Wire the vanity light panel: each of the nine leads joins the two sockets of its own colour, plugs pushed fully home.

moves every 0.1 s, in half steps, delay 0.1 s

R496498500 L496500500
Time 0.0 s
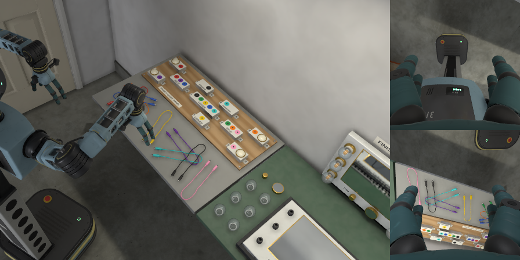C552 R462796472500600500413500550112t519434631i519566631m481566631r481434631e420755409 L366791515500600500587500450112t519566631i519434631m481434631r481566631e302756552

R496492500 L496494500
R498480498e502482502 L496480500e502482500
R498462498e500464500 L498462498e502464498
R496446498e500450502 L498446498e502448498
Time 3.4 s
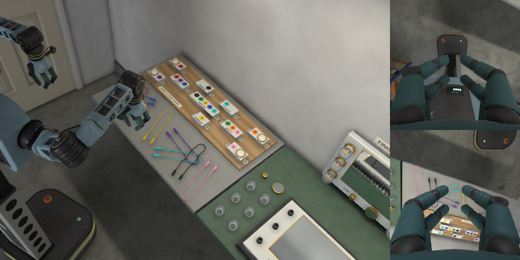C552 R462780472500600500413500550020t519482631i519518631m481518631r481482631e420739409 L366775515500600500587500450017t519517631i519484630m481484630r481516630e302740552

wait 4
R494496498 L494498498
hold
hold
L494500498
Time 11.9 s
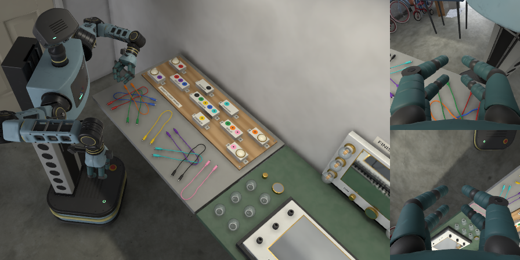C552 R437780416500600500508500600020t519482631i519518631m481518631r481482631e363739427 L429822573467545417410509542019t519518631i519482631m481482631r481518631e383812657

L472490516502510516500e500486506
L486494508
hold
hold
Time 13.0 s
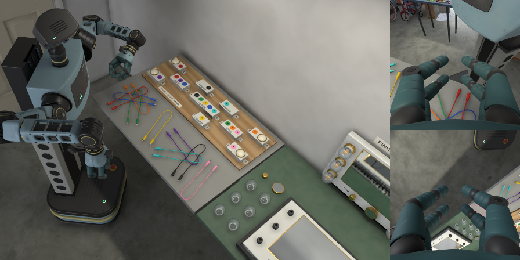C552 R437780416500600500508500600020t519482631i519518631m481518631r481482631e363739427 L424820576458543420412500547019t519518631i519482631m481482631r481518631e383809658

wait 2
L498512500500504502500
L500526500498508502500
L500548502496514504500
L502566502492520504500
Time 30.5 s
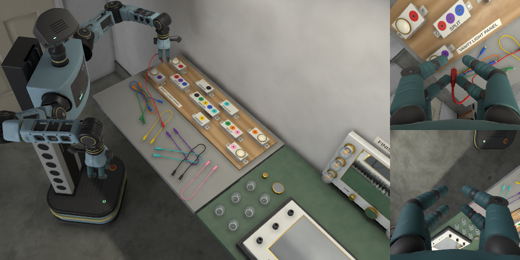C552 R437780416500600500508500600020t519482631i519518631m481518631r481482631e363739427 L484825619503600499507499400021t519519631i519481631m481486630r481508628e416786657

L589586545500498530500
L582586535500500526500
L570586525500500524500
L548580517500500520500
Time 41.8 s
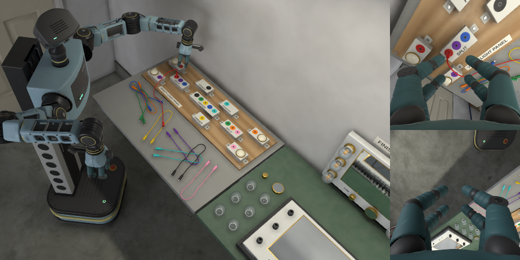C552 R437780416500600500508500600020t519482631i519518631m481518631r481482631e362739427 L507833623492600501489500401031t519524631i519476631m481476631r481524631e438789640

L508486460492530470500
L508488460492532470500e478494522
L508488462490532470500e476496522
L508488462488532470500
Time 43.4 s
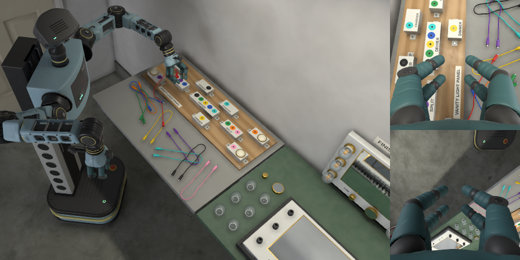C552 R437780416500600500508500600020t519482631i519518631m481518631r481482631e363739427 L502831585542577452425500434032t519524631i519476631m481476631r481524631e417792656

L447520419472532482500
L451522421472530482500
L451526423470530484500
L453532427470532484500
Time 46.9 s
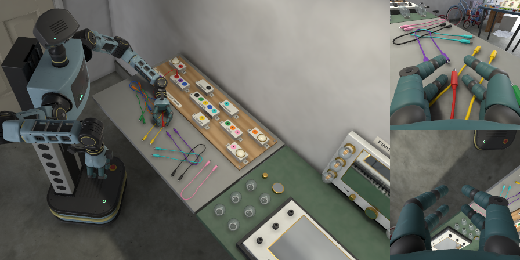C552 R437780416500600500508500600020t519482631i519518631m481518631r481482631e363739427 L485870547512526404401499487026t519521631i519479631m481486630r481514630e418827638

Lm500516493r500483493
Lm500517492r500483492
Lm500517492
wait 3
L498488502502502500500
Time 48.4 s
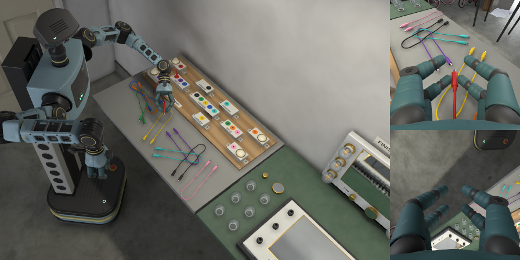C552 R437780416500600500508500600020t519482631i519518631m481518631r481482631e363739427 L486851555504550413400500495026t519521631i519479631m481488629r481511629e423810647

L525440600540512502500
L525446604540512502500
L525446602540512500500
L525448604540514498500
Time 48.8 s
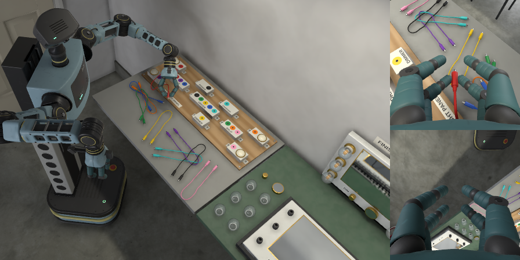C552 R437780416500600500508500600020t519482631i519518631m481518631r481482631e363739427 L490841573499568427400500502026t519521631i519479631m481488629r481511629e424800650

L523448602540514498500
L523452604540514498500
L521458606540514498500
L519470610542514496500e516470494
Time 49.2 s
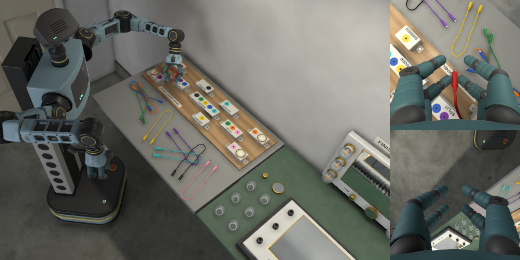C552 R437780416500600500508500600020t519482631i519518631m481518631r481482631e363739427 L494833591495583445400500509026t519521631i519478631m481488629r481511629e426795650

L517480612542514496500e510474496
L517488616542514494500e506476498
L515494616540514494500e506482498
L515498618540514494500e500484500
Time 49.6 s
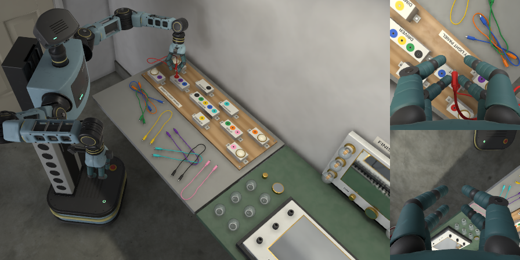C552 R437780416500600500508500600020t519482631i519518631m481518631r481482631e362739427 L498830613495595469402500518026t519521631i519478631m481488629r481511629e428789650

L515500618540514492500
L513500618542512492500
L513504614542514492500
L511522602542514490500
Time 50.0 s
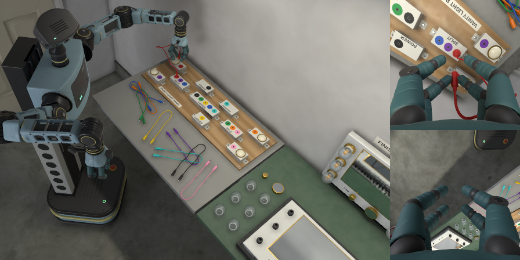C552 R437780416500600500508500600020t519482631i519518631m481518631r481482631e362739427 L501830631498599489403500524026t519521631i519478631m481488629r481511629e427787650

L509548586540514488500
L505576560538514488500
L500594538536512490500
L498594516530512490500
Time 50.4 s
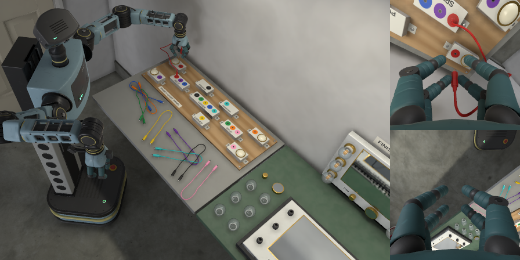C552 R437780416500600500508500600020t519482631i519518631m481518631r481482631e363739427 L503839646504599512405500531026t519521631i519478631m481488629r481511629e425788652

L496582504522508492500
L496558500514506494500
L496538500508504496500
hold
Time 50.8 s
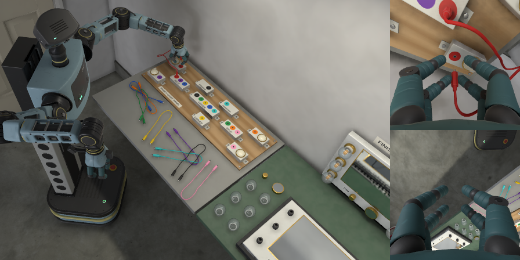C552 R437780416500600500508500600020t519482631i519518631m481518631r481482631e363739427 L503852647510596525407500536026t519521631i519478631m481488629r481511629e423792652

hold
L498500500
hold
hold
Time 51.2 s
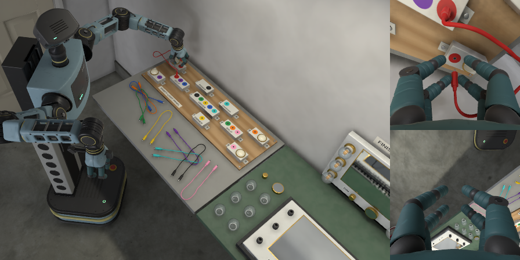C552 R437780416500600500508500600020t519482631i519518631m481518631r481482631e363739427 L502853647510596526407500536026t519521631i519478631m481488629r481511629e423793653

hold
hold
hold
hold
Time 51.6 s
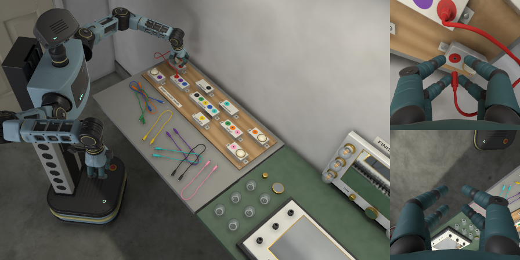C552 R437780416500600500508500600020t519482631i519518631m481518631r481482631e363739427 L502853647510596525407500536026t519521631i519478631m481488629r481511629e423793653

hold
L496512498
L496524496
L494534494
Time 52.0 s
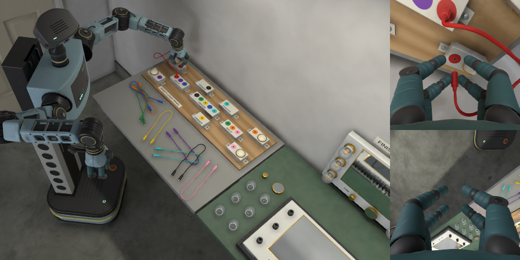C552 R437780416500600500508500600020t519482631i519518631m481518631r481482631e363739427 L502854647510596525407500536026t519521631i519478631m481488629r481511629e423793653

L496536496
L496530498
L498522502e508500496
L498514504
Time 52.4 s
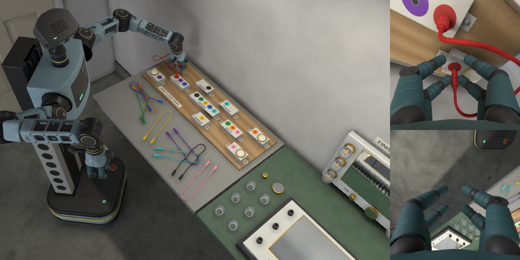C552 R437780416500600500508500600020t519482631i519518631m481518631r481482631e363739427 L502861647510596526407500536026t519521631i519478631m481488629r481511629e423794652

L500508506
L500504506
L502504506
L500506502
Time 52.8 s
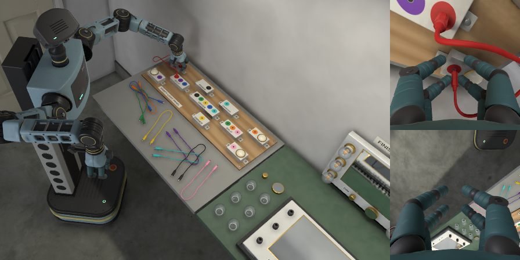C552 R437780416500600500508500600020t519482631i519518631m481518631r481482631e363739427 L502862647510596525407500536026t519521631i519478631m481488629r481511629e424794652

L498508500
L498512500
L498514500
L498514502
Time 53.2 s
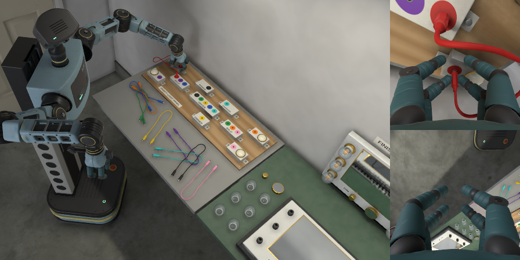C552 R437780416500600500508500600020t519482631i519518631m481518631r481482631e363739427 L503863647511596526407501536026t519521631i519478631m481488629r481511629e424794652

hold
hold
L498508500500500502500
hold
L498508502
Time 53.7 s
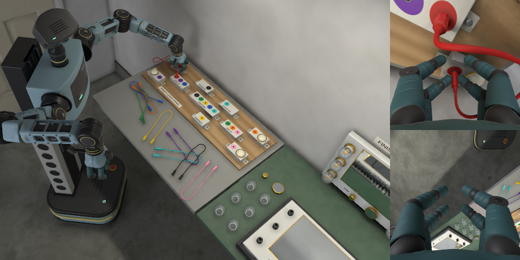C552 R437780416500600500508500600020t519482631i519518631m481518631r481482631e363739427 L503864647511596526407500536026t519521631i519478631m481489629r481511629e424795651

hold
Lm500516493r500484493
L498504502m500508497r500492497
L496500500500500500500m500499500r500501500
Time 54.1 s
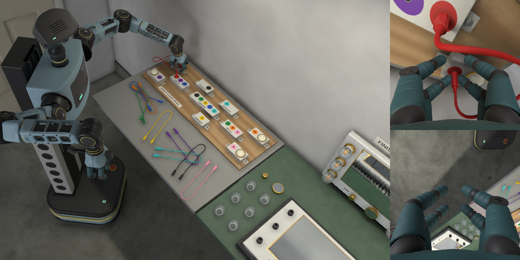C552 R437780416500600500508500600020t519482631i519518631m481518631r481482631e363739427 L503864647510596527407500536026t519521631i519478631m481489629r481511629e424795651

L496498500t500503500i500497500m500498500r500502500
Lt500504500i500496500m500496500r500504500
L498490502t500503500i500498500
L498480502i500499500
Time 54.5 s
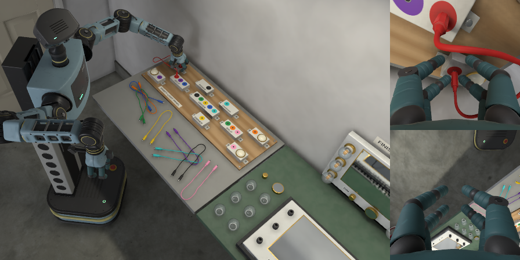C552 R437780416500600500508500600020t519482631i519518631m481518631r481482631e363739427 L502864647510596527407500536032t519524631i519476631m481485629r481514629e424795651

L500472502498500500500m500495501r500506501
L500470500m500494501r500507501
L500476500t500499500m500494502
Lm500495501r500505501
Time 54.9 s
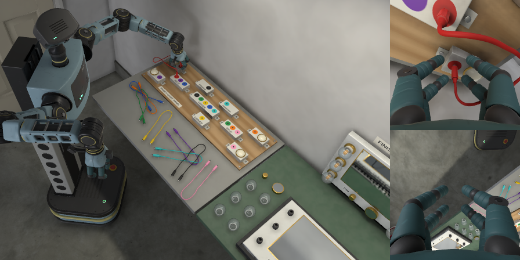C552 R437780416500600500508500600020t519482631i519518631m481518631r481482631e363739427 L503859648510596526407500536033t519525631i519476631m481481630r481520630e424794652

hold
hold
Lm500501501r500498501
Lm500512499r500488499
L498498500m500517496r500483495
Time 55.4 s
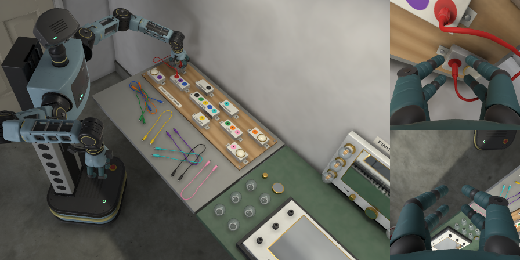C552 R437780416500600500508500600020t519482631i519518631m481518631r481482631e363739427 L503858648510596526407500536032t519524631i519476631m481478631r481522631e424793652

Lm500517494r500482494
Lm500516494r500484494
Lm500515494r500485494
Lm500516492r500484492
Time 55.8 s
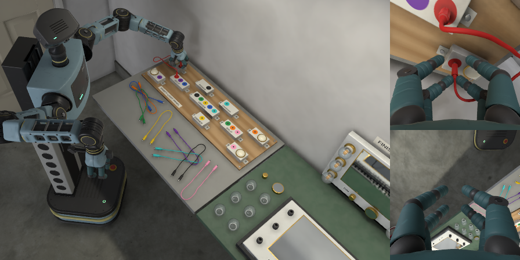C552 R437780416500600500508500600020t519482631i519518631m481518631r481482631e363739427 L503858648510596526407500536032t519524631i519476631m481491628r481508628e424793652

Lm500516491r500484491
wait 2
L498500500
L500504500
L500510500
L498518500
L498524500
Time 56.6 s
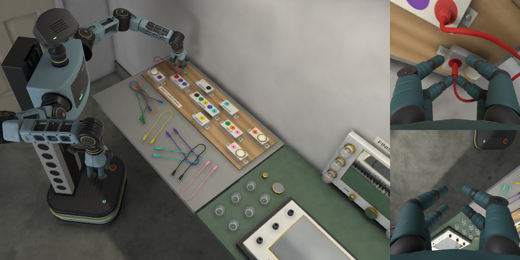C552 R437780416500600500508500600020t519482631i519518631m481518631r481482631e363739427 L503859647511596526407500536032t519524631i519476631m481491628r481508627e424794652

L498530502
L500532502
L500534504
L500532502
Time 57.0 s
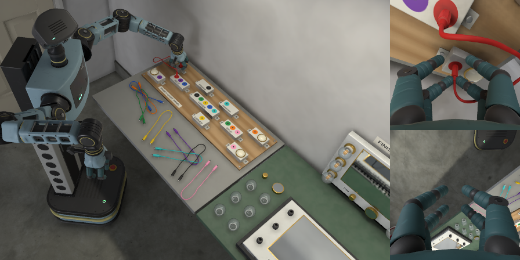C552 R437780416500600500508500600020t519482631i519518631m481518631r481482631e363739427 L503861647511596527407501536032t519524631i519476631m481491627r481508626e424794651

L498530502
hold
hold
hold
L498514502
